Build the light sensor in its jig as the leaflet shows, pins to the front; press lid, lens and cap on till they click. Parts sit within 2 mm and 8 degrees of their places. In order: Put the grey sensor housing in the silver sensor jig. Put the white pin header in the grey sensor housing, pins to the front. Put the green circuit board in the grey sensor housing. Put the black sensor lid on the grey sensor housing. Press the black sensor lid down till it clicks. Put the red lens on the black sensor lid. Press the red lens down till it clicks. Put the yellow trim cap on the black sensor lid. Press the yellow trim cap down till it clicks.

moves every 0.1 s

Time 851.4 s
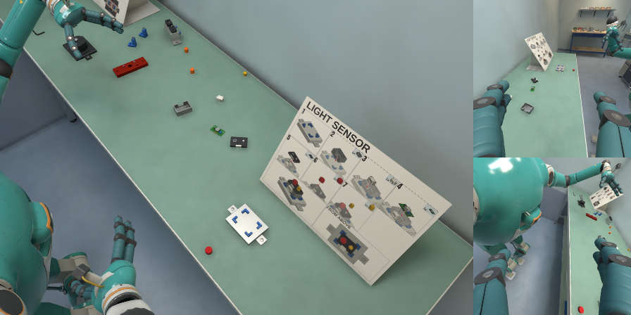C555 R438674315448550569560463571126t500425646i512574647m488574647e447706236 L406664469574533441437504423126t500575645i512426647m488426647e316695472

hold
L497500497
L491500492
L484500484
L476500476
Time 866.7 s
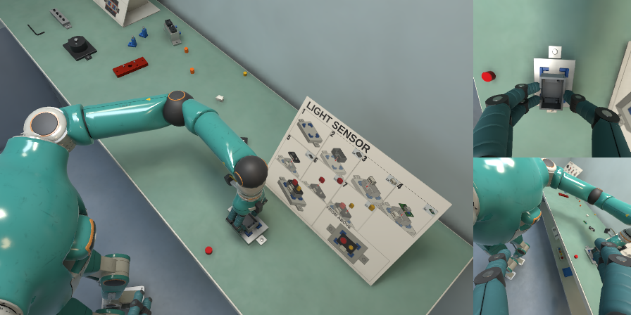C555 R448674283481550584584463541126t500425646i512574647m488574647e424706208 L512725359499600500576501565034t500525646i512474647m488474647e467680416

L500502503499499500500t500493498i500506498m500506498
L501503503t500495499i500505499m500505499
L501503501t500496499i500504499m500504499
L500503500i500503499
L500503500t500496499m500503499
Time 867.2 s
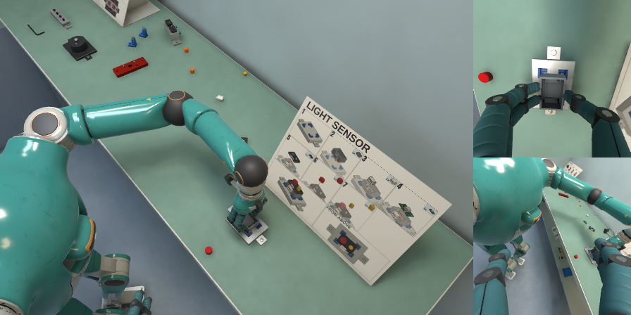C555 R448674283481550584584463541126t500425646i512574647m488574647e424706208 L512726360499600499575501566034t500526646i512474647m488474647e466681418

L500504500
L500504500
L500504500t500494498i500504499m500504499
L500503500m500505499
L500502500i500505499
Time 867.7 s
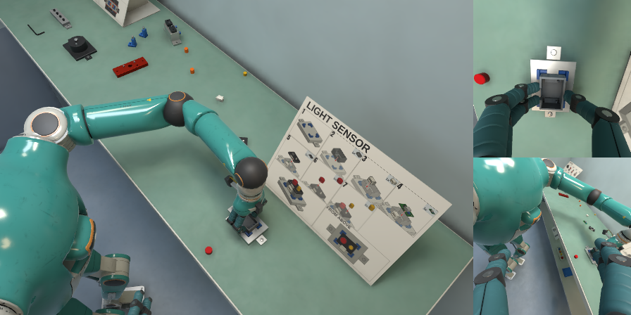C555 R448674283481550584584463541126t500425646i512574647m488574647e424706208 L512728360499600499575501566034t500525645i512474646m488474647e466682418

Lt500493498m500506499
L500501500t500492498i500506499
Li500507499m500507499
hold
Lt500496499i500503499m500503499
Lt500501500i500499500m500499500
Lt500502500i500498500m500498500
Lt500503500i500497500m500497500
Lt500504500i500496500m500496500
Lt500504500
hold
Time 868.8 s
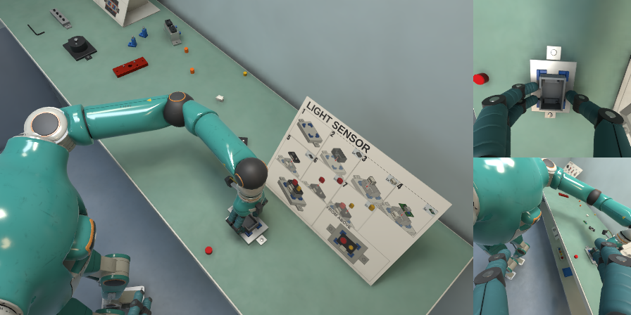C555 R448674283481550584584463541126t500425646i512574647m488574647e424706208 L512729360499600499575501566044t500531645i512470647m488470647e466682418

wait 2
L500499500
L500492500
L499484501500501500500t500496500i500504500m500504500
L498478508499508499500t500495500i500505500m500505500
L497477518499516497500t500495500i500505500m500505500
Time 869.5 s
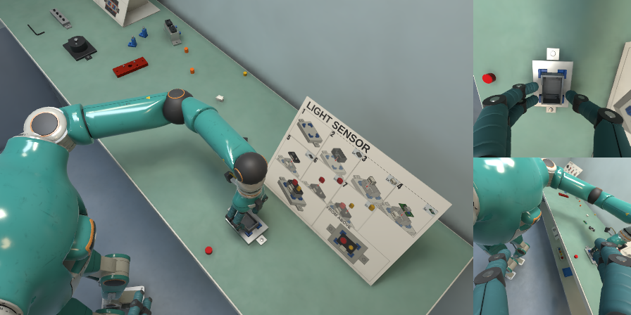C555 R448674283481550584584463541126t500425646i512574647m488574647e424706208 L512723361500600499578501562039t500529645i512472647m488472647e466679419

L494479532500523494500t500495500i500505500m500505500
L491483542500528491500t500499500i500501500m500501500
L490488546502529488500t500493498i500506499m500506499
L490492546504529485500t500498500i500503500m500503500
L490494545506528483500t500493498i500506498m500506498
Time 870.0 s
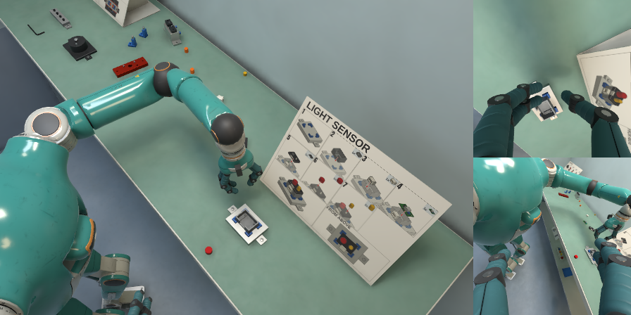C555 R448674283481550584584463541126t500425646i512574647m488574647e424706208 L508715383519598497597482517026t500522645i512478646m488478646e455675443

L490495544508527483500t500501501i500499500m500500501
L491497545512526484500i500499501m500499501
L491498546515525485500
L490499546517525488500
L490499548520526491500
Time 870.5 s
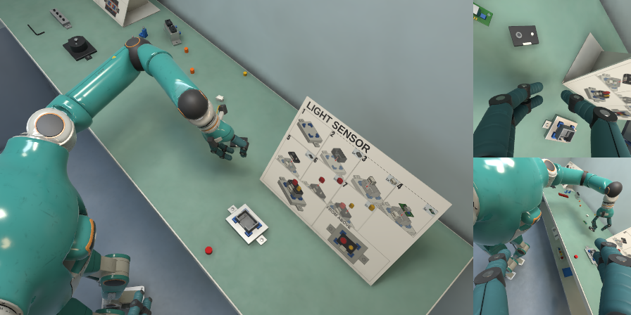C555 R448674283481550584584463540126t500425646i512574647m488574647e424706208 L503713407546589503583458464027t500523645i512478647m488478647e433672464

L491500550521526497500
L491500551522526502500
L491501550520526507500
L491502549518526512500
L492503548515526516500
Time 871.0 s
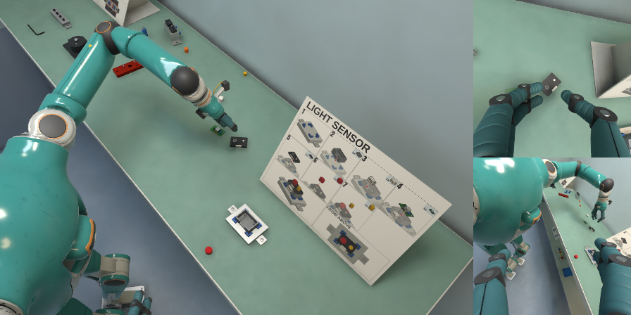C555 R448674283481550584584463541126t500425646i512574647m488574647e424706208 L499713434545588513555484418027t500523645i512478647m488478647e414665472

L493504547512526519500
L493505547508526520500
L493506545504526520500
L493507545501527519500
L494509545499529518500e508504498
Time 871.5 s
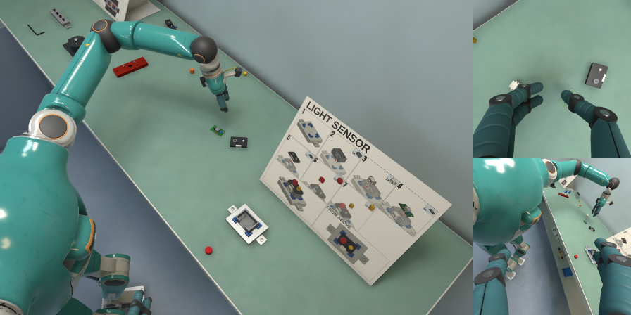C555 R448674283481550584584463541126t500425646i512574647m488574647e424706208 L494716459518598508510506401027t500523645i512478647m488478647e412665473

L494512545498529515500e510503497
L493514543498529512500e510507498
L494517535498525508500
L495518527498521504500
L497517516499515502500
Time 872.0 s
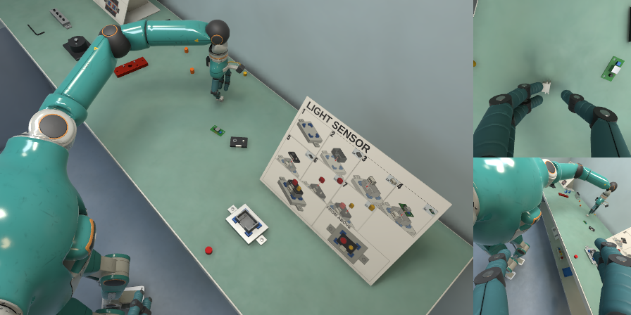C555 R448674283481550584584463541126t500425646i512574647m488574647e424706208 L491724479500600500463500407027t500523645i512478647m488478647e417669472

L499511507500509500500
L500506502501505500500
L500503501
L500501500
hold
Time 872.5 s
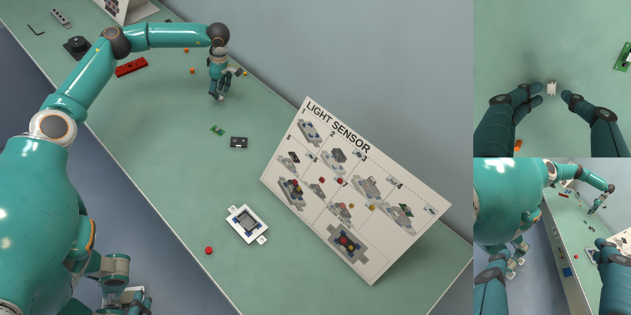C555 R448674283481550584584463541126t500425646i512574647m488574647e424706208 L491727481500600500454500411027t500523645i512478647m488478647e417670472

hold
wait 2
L500507501
L499514501
L499516501500499500500
L500512500
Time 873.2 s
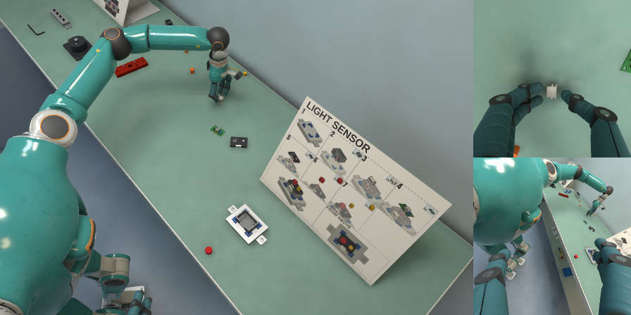C555 R448674283481550584584463541126t500425646i512574647m488574647e424706208 L490732482500600500455500411027t500523645i512478647m488478647e417671472

L500507500
L500503500
hold
Lt500496500i500505500m500505500
Lt500495500i500506500m500506500
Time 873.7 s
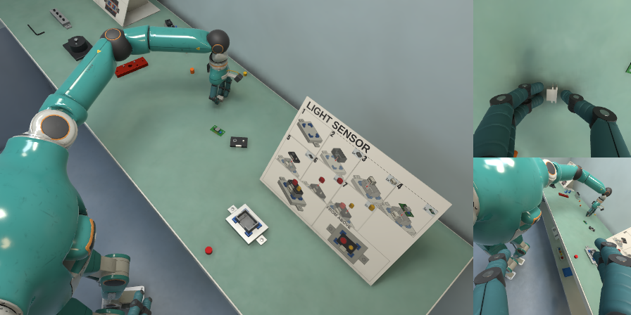C555 R448674283481550584584463541126t500425646i512574647m488574647e424706208 L490734482500600500455500411024t500521645i512480647m488480647e417672472

Lt500495500i500506500m500506500
Li500502499m500502499
Lt500493498i500506498m500506498
Lt500498500i500502500m500502500
Lt500495498i500505499m500505499
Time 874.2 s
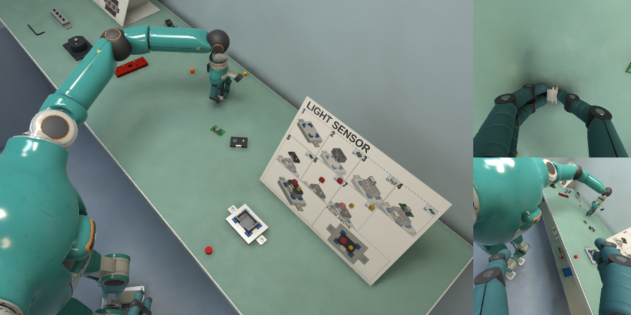C555 R448674283481550584584463541126t500425646i512574647m488574647e424706208 L490734482500600500455500411014t500516645i512485647m488485647e417672472

Lt500490496i500509497m500509497
Lt500487495i500510496m500510496
Lt500490496i500508497m500508497
L500499500
L500496500t500492497i500507498m500507498
L500493500t500493497i500506498m500506498
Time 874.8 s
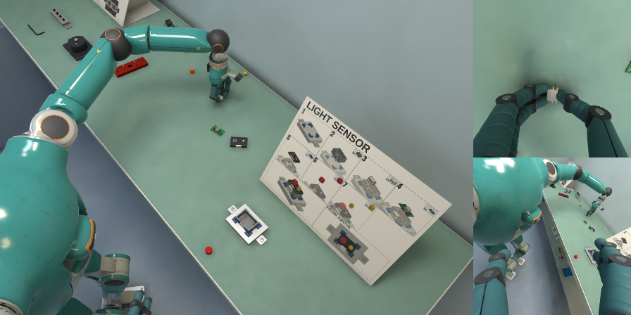C555 R448674283481550584584463541126t500425646i512574647m488574647e424706208 L490733482500600500455500411011t500515645i512486646m488486646e417672472

L500491500t500493498
L500491500t500494498i500505498m500506498
Lm500505498
L500498500t500495498
Li500504498
